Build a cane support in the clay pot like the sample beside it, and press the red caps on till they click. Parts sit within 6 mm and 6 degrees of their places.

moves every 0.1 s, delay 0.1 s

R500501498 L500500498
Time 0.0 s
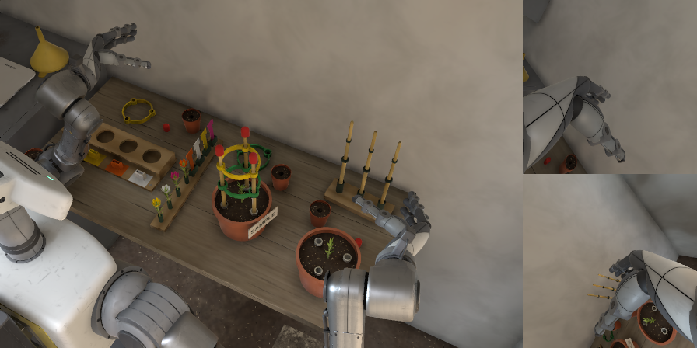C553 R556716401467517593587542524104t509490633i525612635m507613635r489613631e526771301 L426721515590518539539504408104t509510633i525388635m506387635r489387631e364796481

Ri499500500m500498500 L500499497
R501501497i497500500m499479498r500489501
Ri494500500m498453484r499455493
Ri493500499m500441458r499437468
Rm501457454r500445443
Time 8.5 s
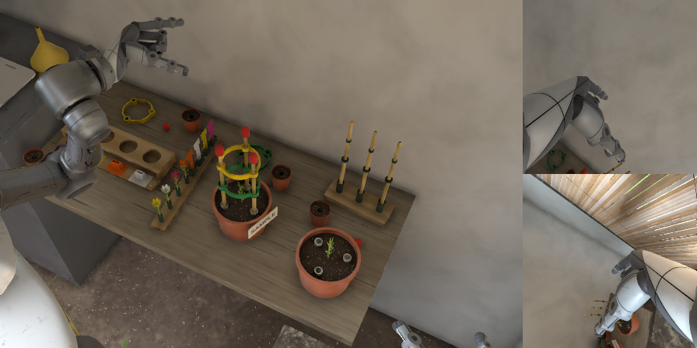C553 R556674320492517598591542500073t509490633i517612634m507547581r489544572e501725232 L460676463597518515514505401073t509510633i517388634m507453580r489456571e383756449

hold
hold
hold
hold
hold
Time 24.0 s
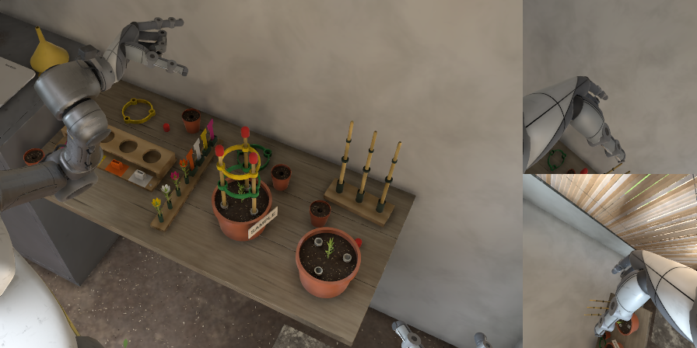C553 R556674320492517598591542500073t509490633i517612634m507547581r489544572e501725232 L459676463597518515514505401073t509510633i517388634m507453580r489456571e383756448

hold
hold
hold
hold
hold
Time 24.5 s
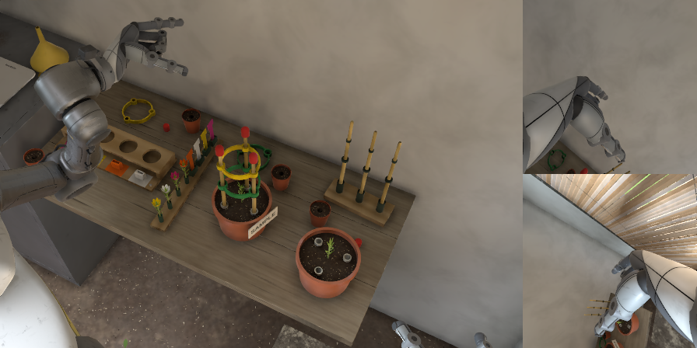C553 R556674320492517598591542500073t509490633i517612634m507547581r489544572e501725232 L459676463597518515514505401073t509510633i517388634m507453580r489456571e383756448

hold
hold
hold
hold
hold
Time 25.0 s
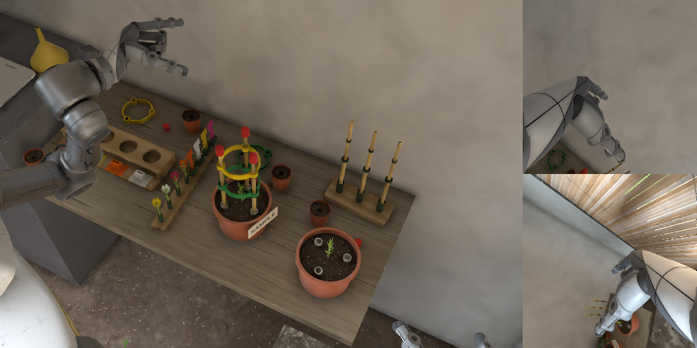C553 R556674320492517598591542500073t509490633i517612634m507547581r489544572e501725232 L459676463597518515514505401073t509510633i517388634m507453580r489456571e383756448

hold
hold
hold
hold
hold
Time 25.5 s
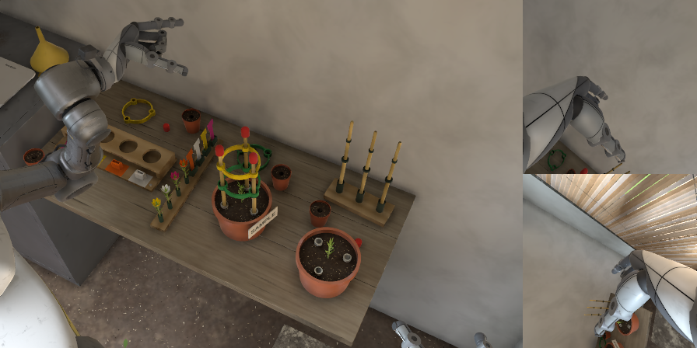C553 R556674320492517598591542500073t509490633i517612634m507547581r489544572e501725232 L459676463597518515514505401073t509510633i517388634m507453580r489456571e383756448

hold
hold
hold
R502504510t501505501i500491502
R507510520t501509501i499487502
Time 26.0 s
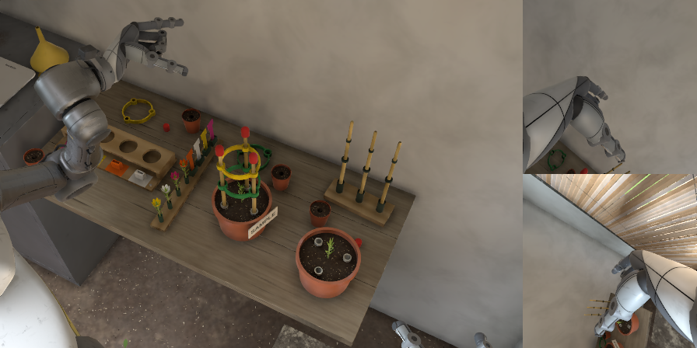C553 R556674320492517598591542500073t509490633i517612634m507547581r489544572e501725232 L459676463597518515514505401073t509510633i517388634m507453580r489456571e383756448

R515517531t502511500i500486501
R521522537t502510500i500488500
R522527542498500499500t502510500i500490500
R519530546496501497500t502510500i500490500
R513532548494501496500t502511500i500490500
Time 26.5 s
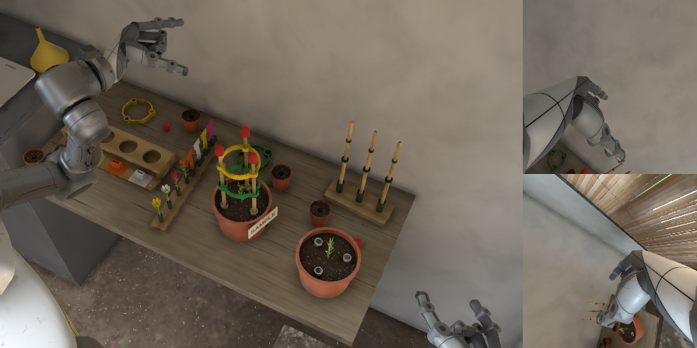C553 R566685337491518598591541501047t511506634i516592636m507547581r489544572e506727237 L460676463597518515514505401073t509510633i517388634m507453580r489456571e383756448

R508534549493501496500t502511500i500496500
R504535549493501496500t501509500i499496500
R501535550493501496500t500502500i499497500
R500536550492501496500t500501500i500497500
R500537550491500496500t500501500
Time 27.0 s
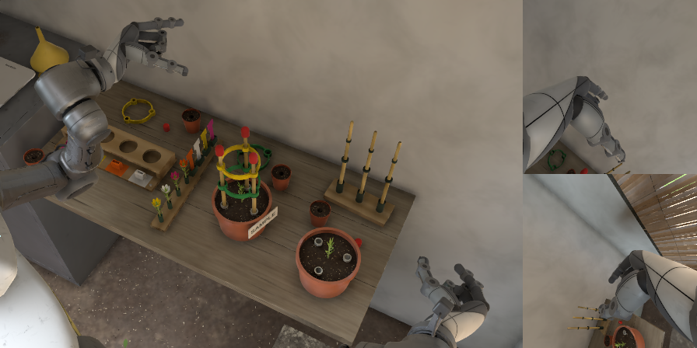C553 R570703361494529595594534495031t513518634i516583636m507547580r489544572e514729250 L459676463597518515514505401073t509510633i517388634m507453580r489456571e383756449

R499537550491500495500t500507499i501491498m500500499r500500499
R498538550491500495500t500499500i500499500m500501500r500500499
R497539550491500495500t500502500i500498500
R496538550491500495500t500498501i500504501m500500501r500500501
R496537549491501495500i500502500r500500501
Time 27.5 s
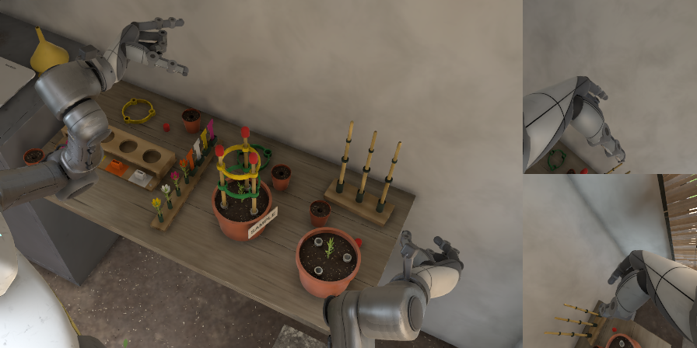C553 R571720382497542591596526491028t514520634i516580635m507547580r489544571e521738271 L460676463597518515514505401073t509510633i517388634m507453580r489456571e383756449

R497537548491501495500t500499500
R497538548492500495500
R498538548492500495500
R499538548492500495500
R500538547492501495500e498504528
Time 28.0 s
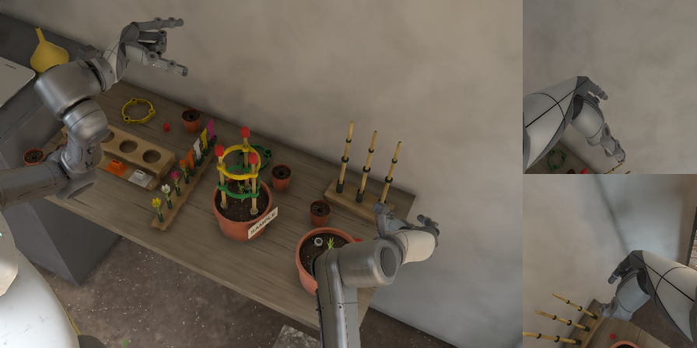C553 R571741409502556583598514487029t513519634i517582635m507547581r489544572e520747295 L459676463597518515514505401073t509510633i517388634m507453580r489456571e383756449

R500539547492501496500e498502528
R501538546492501496500e497501529
R502538546493500496500e495500531
R503538545494500496500e494498532
R503536542495501496500e494496531
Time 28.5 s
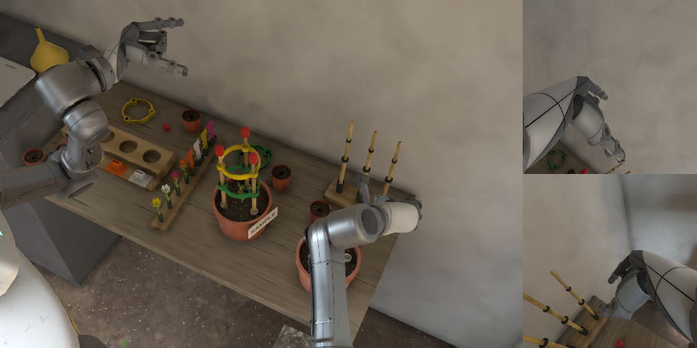C553 R573761433507566575599505486029t513519634i517582635m507547581r489544572e516750318 L460676463597518515514505401073t509510633i517388634m507453580r489456571e383756449

R503532538496501497500
R503525529497501498500
R503518519498500499500
R502510509
hold
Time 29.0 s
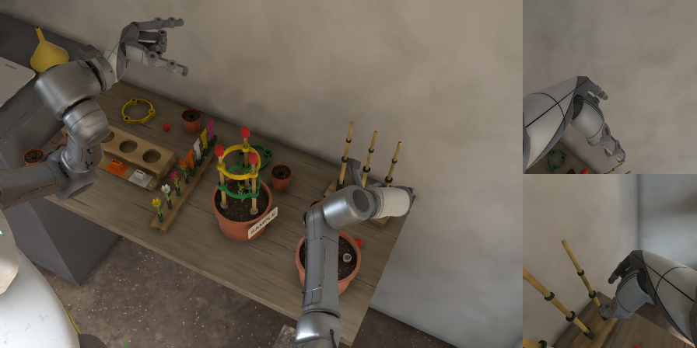C553 R575774448510570570599500486029t513519634i517582635m507547581r489544572e510749337 L459676463597518515514505401073t509510633i517388634m507453580r489456571e383756448

R499502500500501500500
hold
hold
hold
hold
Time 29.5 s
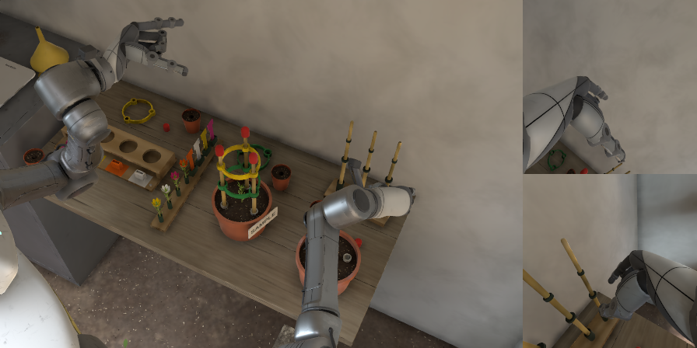C553 R575774449511570570599500485029t513519634i517582635m507547581r489544572e510749338 L459676463597518515514505401073t509510633i517388634m507453580r489456571e383756448

hold
R497501500
R496502500
hold
hold
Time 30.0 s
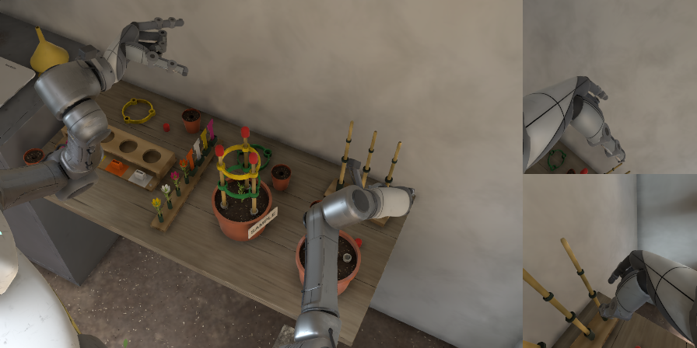C553 R575774448511570570599500485029t513519634i517582635m507547581r489544572e510749338 L459676463597518515514505401073t509510633i517388634m507453580r489456571e383756448

hold
hold
hold
hold
hold
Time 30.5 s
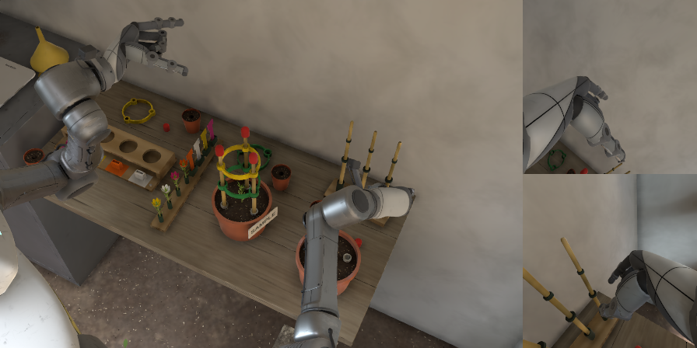C553 R575774448511570570599500485029t513519634i517582635m507547581r489544572e510749338 L459676463597518515514505401073t509510633i517388634m507453580r489456571e383756448

R498501500
hold
hold
hold
hold
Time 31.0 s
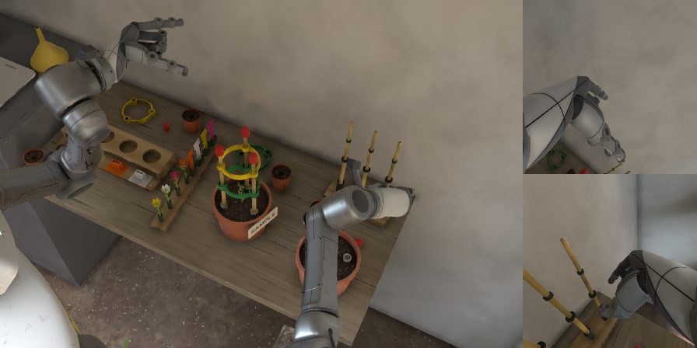C553 R575774448511570570599500485029t513519634i517582635m507547581r489544572e510749337 L459676463597518515514505401073t509510633i517388634m507453580r489456571e383756448

hold
hold
hold
hold
hold
